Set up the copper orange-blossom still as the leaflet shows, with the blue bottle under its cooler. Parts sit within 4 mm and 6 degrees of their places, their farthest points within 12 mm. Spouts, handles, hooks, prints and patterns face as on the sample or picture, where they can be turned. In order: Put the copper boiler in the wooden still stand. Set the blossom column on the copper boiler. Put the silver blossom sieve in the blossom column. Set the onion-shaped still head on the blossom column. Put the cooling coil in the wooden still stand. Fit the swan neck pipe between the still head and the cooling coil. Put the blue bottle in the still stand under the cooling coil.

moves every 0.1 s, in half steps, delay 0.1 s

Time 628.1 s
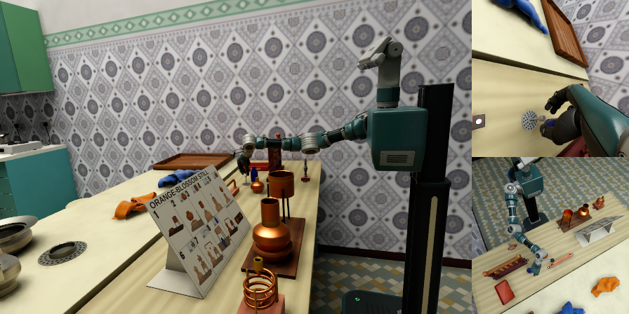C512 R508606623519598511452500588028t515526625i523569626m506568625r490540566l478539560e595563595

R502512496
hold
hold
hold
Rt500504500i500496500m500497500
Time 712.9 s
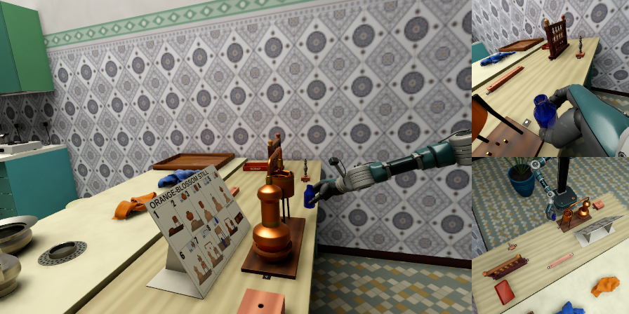C512 R568601501427567510513498599038t515520624i524572625m506572625r490542556l478541551e675545446

hold
R500498480500508500500
R496500460500516498500
R492500438500524498500
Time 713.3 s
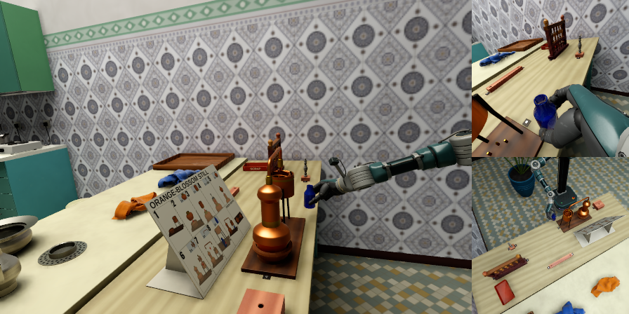C512 R568602500427567512515499599038t515520624i524572625m506572625r490542556l478541551e675546445

R491500426498530498500
R489502421498532498500
R487506423500532496500
R480508438500526496500
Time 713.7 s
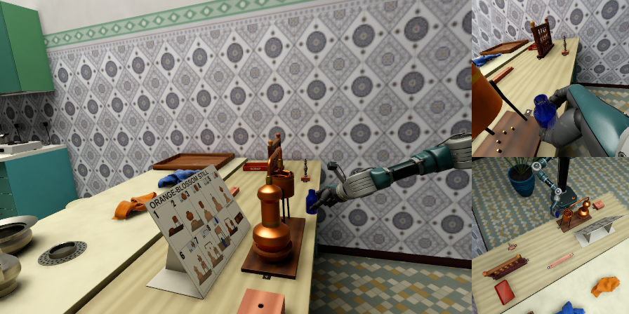C512 R566602486431568526534499594038t515520624i524572625m506572625r490542556l478541551e670549445

R474510456500520498500e443518495
R460518483500512500500
R448524503500506500500
R451524510
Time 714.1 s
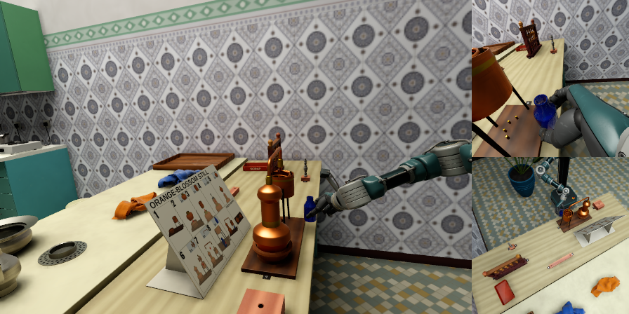C512 R560605478437569536548499588038t515520624i524572625m506572625r490542556l478541551e658553444

R463516509
R480506506
hold
R502498498
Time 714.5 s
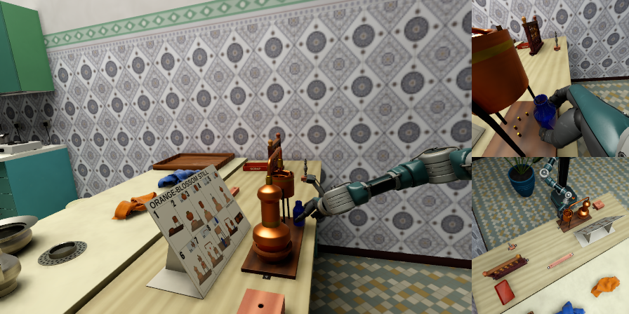C512 R552609480438569536549499587038t515520624i524572625m506572625r490542556l478541551e649557442

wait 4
R500498498
hold
hold
R502498498
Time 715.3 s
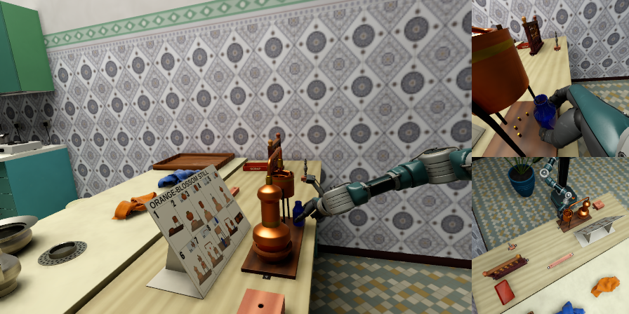C512 R552609480438569536549499587038t515520624i524572625m506572625r490542556l478541551e649557442

hold
R494500501498500500500
R482504506
R471506509496500500500
R469504509
R467502509
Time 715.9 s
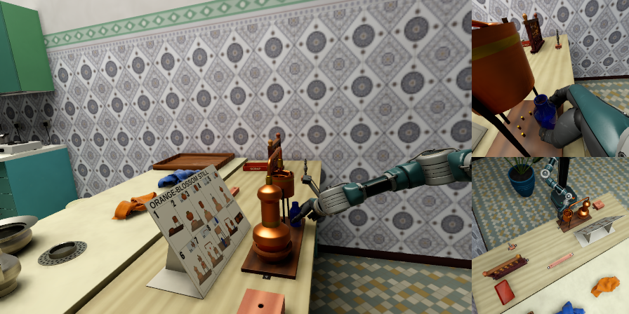C512 R548610482438570535549501587038t515520624i524572625m506572625r490542556l478541551e646558441

R469500509
R473500508500500500500
R478498506e473496492
R484500503
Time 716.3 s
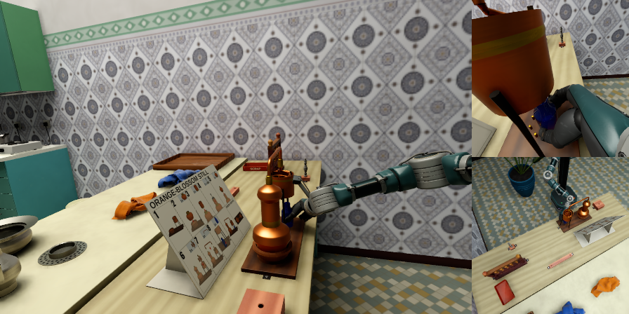C512 R541611484438570534549501587038t515520624i524572625m506572625r490542556l478541551e639560439

R486504503
R490504501
Rt500520495m500490497r500501500
hold
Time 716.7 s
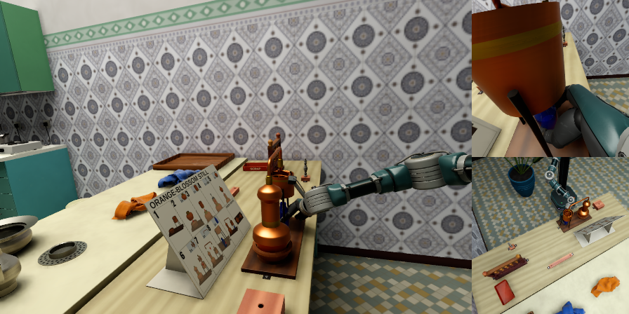C512 R538612485438570534549501587038t515520624i524572625m507572625r490542556l478541551e636559438

R500502498
hold
Rt500510499i499496500m500495499
Rt501500500i500500501m500499500
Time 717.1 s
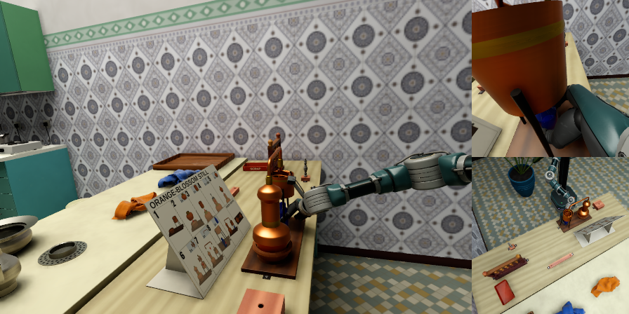C512 R538612485438570534549501587040t515518624i524572626m507573625r490543556l478541551e635559437

R502500498t500499500i500501500m500501500
Rt500499500i500502500m500502500
Rt500499500i500502499m500502500
Rt500498500i500503500m500503500
R508496495t500496500i500505500m500505500r500498503l500500502
R515496491t500497500m499504500r500497504l500499503
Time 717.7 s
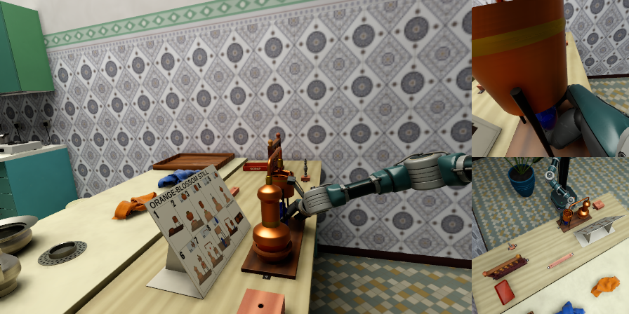C512 R538612485438570534549501587046t515516624i524576625m507577625r490543557l478541551e636559438

R525496486r500498506l501498506
R535494483
R548488480r500500503l500500503
R558476473r500500502l500500502
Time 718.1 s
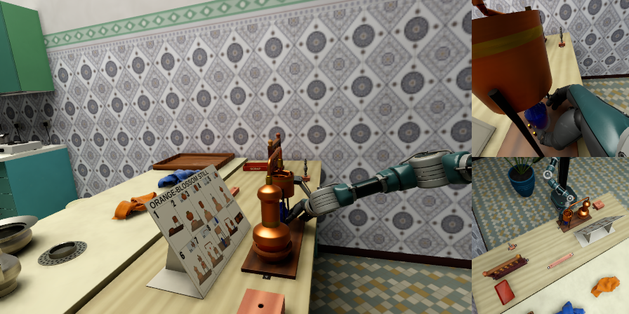C512 R544611483438570534549501587050t515514624i524579625m506579625r490540562l479539557e640559439

R562464470r500500502l500500502
R562454470r500500502
R552456475r500500502e547472514
R540464480l500500501e539472511
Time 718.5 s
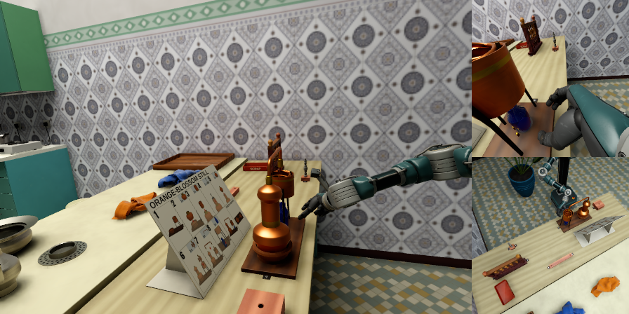C512 R557603477437570534549501587050t515514624i524579625m506579625r490540565l479539559e653555443

R525478486
R509490493
hold
R500498498
